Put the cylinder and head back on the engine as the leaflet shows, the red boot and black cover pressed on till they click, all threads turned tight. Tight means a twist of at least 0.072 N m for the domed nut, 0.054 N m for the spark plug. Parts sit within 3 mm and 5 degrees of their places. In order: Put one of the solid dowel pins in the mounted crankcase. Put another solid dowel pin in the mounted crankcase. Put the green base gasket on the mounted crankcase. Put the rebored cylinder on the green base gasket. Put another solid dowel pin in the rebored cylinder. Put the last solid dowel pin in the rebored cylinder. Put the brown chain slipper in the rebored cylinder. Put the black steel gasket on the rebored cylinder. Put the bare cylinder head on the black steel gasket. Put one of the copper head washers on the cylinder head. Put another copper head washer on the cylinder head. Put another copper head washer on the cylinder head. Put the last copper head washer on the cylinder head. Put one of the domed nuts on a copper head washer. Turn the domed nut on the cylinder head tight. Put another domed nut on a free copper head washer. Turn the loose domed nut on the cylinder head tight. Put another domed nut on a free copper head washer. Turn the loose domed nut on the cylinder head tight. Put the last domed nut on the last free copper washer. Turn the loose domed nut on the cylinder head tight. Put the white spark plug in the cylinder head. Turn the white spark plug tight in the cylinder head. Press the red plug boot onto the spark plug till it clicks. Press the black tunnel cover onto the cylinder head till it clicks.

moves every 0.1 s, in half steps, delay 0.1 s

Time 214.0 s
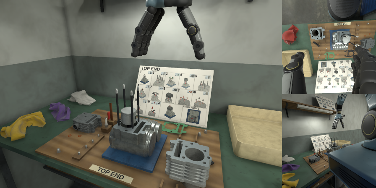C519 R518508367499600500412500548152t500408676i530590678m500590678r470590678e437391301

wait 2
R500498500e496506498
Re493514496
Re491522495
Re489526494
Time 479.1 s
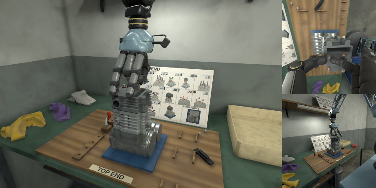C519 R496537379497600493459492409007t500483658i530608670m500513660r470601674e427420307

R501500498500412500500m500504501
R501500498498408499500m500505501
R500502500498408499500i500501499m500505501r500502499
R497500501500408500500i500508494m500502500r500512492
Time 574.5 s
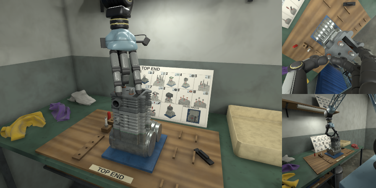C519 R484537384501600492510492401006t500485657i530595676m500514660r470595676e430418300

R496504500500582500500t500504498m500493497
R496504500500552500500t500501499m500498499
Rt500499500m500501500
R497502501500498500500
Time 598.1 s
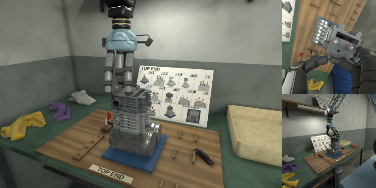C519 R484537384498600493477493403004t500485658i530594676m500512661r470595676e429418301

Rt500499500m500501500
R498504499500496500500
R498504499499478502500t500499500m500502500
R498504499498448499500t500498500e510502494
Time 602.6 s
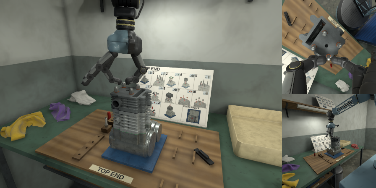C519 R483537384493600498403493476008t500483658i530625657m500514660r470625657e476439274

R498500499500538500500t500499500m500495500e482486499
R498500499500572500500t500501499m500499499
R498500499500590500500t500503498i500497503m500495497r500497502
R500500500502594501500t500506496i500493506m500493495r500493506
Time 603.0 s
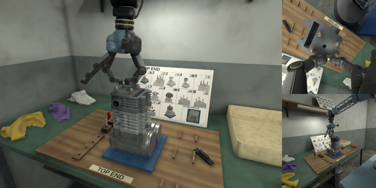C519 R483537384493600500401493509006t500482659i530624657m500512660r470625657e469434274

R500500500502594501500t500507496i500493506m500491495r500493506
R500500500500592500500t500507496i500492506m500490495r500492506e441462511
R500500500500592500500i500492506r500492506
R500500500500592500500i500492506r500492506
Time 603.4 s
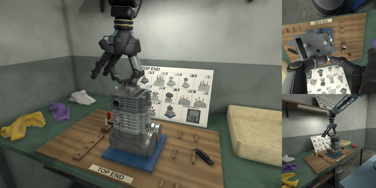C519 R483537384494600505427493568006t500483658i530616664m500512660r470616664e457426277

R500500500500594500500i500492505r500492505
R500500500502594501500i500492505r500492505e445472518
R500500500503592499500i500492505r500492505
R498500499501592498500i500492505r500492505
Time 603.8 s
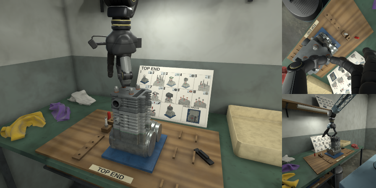C519 R483537384499600508486492599006t500483659i530606670m500512660r470606671e445420281

R498500499500590500500i500492504
R498500499500590500500e466490520
R498502499502588501500
R497502501500586500500t500506497i500496501m500489494
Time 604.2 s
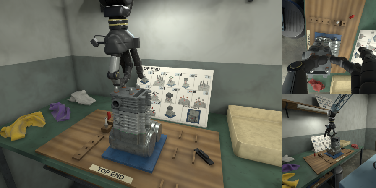C519 R484537384504600506548492588004t500484658i530598675m500512661r470599675e437417285

R497502501500584500500
R497502501500584500500
R497502501501584498500
R497502501500584500500
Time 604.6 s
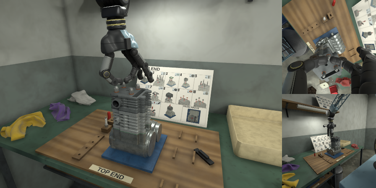C519 R484537384507600503589492545004t500485658i530594676m500512661r470599675e432416290

R497502501500586500500e493502517
R497502501500588500500
R497502501500588500500
R497504501502588501500
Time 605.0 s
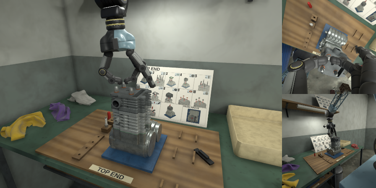C519 R484537384508600499598492485004t500485658i530594676m500512661r470599675e430417293

R497504501502588501500
R497504501500590500500
R497504501499592502500e504504518
R497504501499592502500
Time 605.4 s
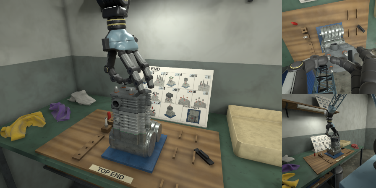C519 R484537384506600495570492429004t500485658i530594676m500513661r470599675e429417297

R497504501500592500500
R497504501500594500500
R497504501500594500500
R497504501500592500500e501504510
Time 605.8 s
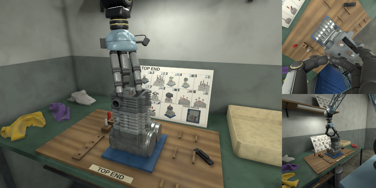C519 R484537384501600492511492401004t500485658i530594676m500512661r470599675e429418300

R497504501500584500500t500504498m500492496
R497504501499554502500t500501500m500497499
R497504501499522502500t500499500m500501500
R497504501500498500500
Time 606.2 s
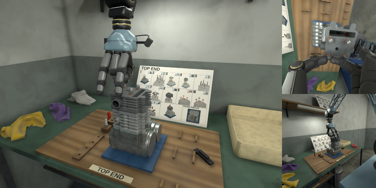C519 R483537384498600492463492407004t500485658i530594676m500512661r470599675e429418301

R497502501500482500500t500498500m500502500
R497502501500454500500
R500502500500428500500t500495500i500504498m500505500r500503498
R501502498500414500500m500505500
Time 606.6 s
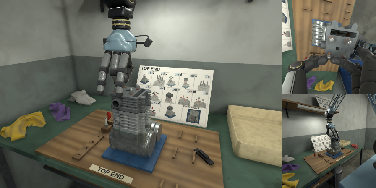C519 R483538384499600492483492402007t500483658i530594676m500514660r470599675e429418301

R500502500498412499500t500498500
R500500500498414499500i500514493m500501500r500511493e508498486
R500498500500414500500i500518490r500516489
R501498498500414500500i500520487r500516489
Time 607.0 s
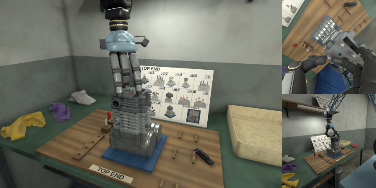C519 R483538384504600492543492410014t500480658i530604671m500518661r470607670e430418298

R500500500500414500500i500515490r500513490
R499500502500416500500i500509493r500509493
R500500500500416500500i500506496
R501500498500414500500e507498479
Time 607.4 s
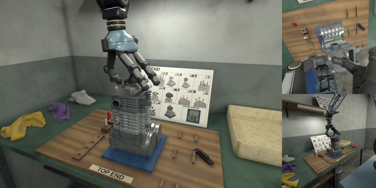C519 R483538384507600496587492451014t500481658i530622659m500518660r470623658e430417295

R500500500500414500500i500502498r500501499
R501500498500414500500
R500500500500414500500
R498500499500414500500
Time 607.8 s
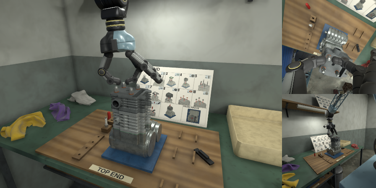C519 R484538384508600501599492510014t500481658i530624657m500518660r470624657e432417291

R500500500500416500500e517502477
R500500500500416500500
R501500498500414500500
R501500498500414500500
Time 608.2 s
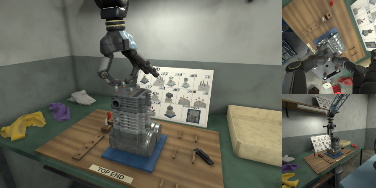C519 R483538384506600505575492565014t500481658i530624657m500518660r470625657e435417287

R501500498500414500500e529508480
R501500498498414499500
R505504496500422500500t500499501m500499500
R505506496500452500500
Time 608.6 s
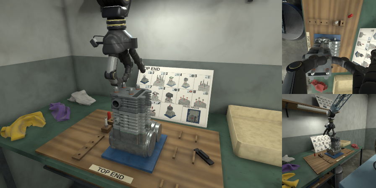C519 R483537385503600507524493597011t500483656i530624657m500518660r470625657e441419283

R501504498502482501500t500497502
Rt500499501
R500500500500500500500
hold
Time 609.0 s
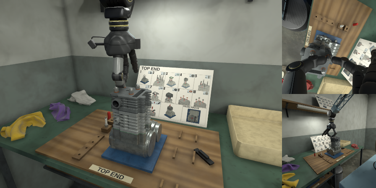C519 R483538384501600508510492599013t500481658i530624657m500517660r470625657e442419283

hold
hold
R498500499500504500500
R498500499502528501500e492496502
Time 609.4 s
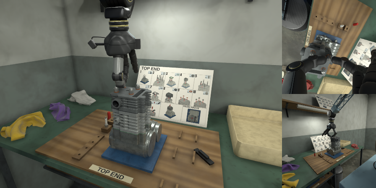C519 R483538384501600507511493599013t500481658i530624657m500517660r470625657e442419283

R498500499502554501500
R496500500502568501500t500499500
R490502501500568500500t500501501m500498500
R491504500501546498500t500499501m500495500
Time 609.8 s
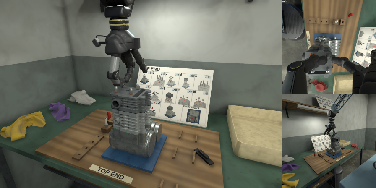C519 R483537384503600506549493587010t500483657i530624657m500517660r470625657e438418285

R498504499m500495500
Rm500495500
Rt500502499m500497498r500499501
Rt500507496i500496504m500488492r500495504
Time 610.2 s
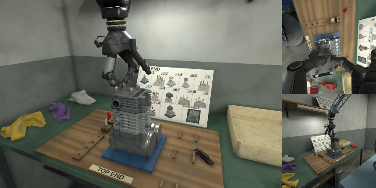C519 R483538384505600507556492582007t500483658i530624657m500513661r470625657e436417286

Rt500513492i500494505m500479485r500493506
Rt500517489i500493506m500472479r500493506
Ri500492506r500492506
Rt500518489i500492506m500471479r500492506
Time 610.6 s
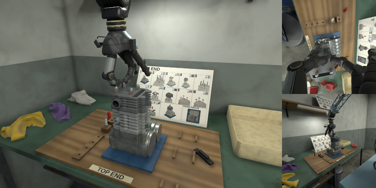C519 R483538384505600507556492582005t500484657i530617663m500513661r470617664e436417286

R500500500500504500500i500492506r500492506
R500500500500524500500i500492505r500492505
R500500500502546501500i500492505r500492505
R500500500502558501500i500492505r500493504
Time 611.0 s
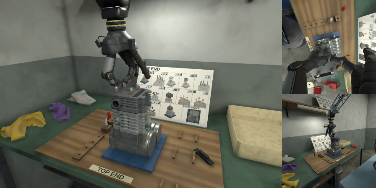C519 R483538384506600506569492572005t500485658i530607670m500513661r470606671e435417287

R500500500500558500500i500492505r500492504e492500510
R500500500500558500500i500492504
R500500500500558500500r500495503
R500500500500560500500r500495502
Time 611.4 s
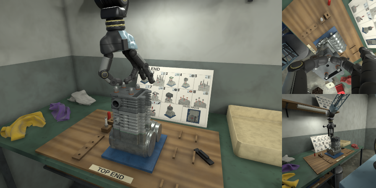C519 R483538384508600503592492538005t500485658i530598675m500514661r470599674e433417289

R501500498500558500500i500497501
R499500497502558501500
R499500497502558501500
R499500497500560500500
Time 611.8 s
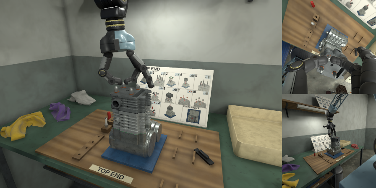C519 R484538384508600500600492497005t500485658i530595676m500514661r470595676e431417292

R499500497500560500500
R498500499500558500500
R496500498500558500500e501502510
R496500498499558502500
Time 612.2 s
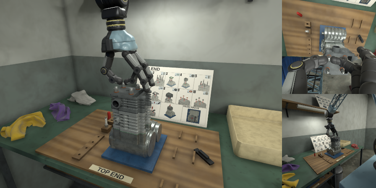C519 R484538384507600497590492457005t500485658i530595676m500514661r470595676e430417295

R497500496500558500500
R496500498500560500500
R496500498500560500500
R496500498502560501500
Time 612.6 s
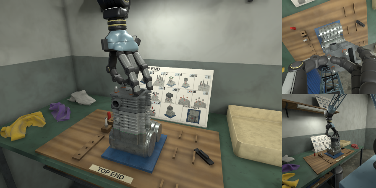C519 R484538384505600494564492424005t500485658i530595676m500514661r470595676e430417297

R496500498500560500500
R496502498500560500500
R496502498499556502500
R498502499500536500500
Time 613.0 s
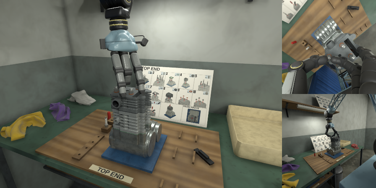C519 R483538384502600493529492405006t500485658i530595676m500514662r470595676e429418299

R500502500500516500500
hold
hold
R501502498500524500500e507502499
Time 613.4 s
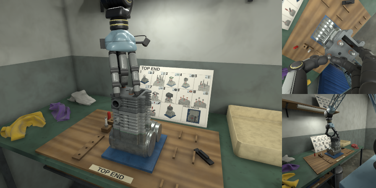C519 R483538384502600493522492403006t500485658i530595676m500514662r470595676e429418300

R503502499500548500500
R503502499500560500500
R501502498500562500500
R501502498501562503500
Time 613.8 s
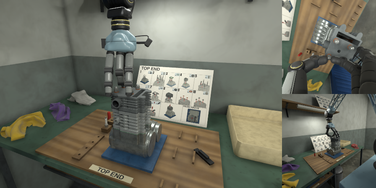C519 R483538384499600492485492401006t500485658i530595676m500514662r470595676e429418301

R501502498501558503500
R501502498500542500500e486500513
R500502500498526499500e475498521
R500502500500516500500e468500526
